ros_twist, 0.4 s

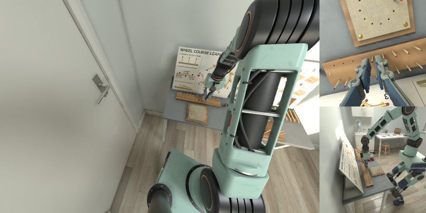R 529 105 62, 0 -1 -100, -27 96 -1, 12. Camera -18 168 648, 48 26 -84, 47 -88 0

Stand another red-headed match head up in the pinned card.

twist: {linear: {x: 0.000, y: -0.001, z: -0.004}, angular: {x: -0.01, y: 0.01, z: -0.01}}
gripper: {position: 0.000}
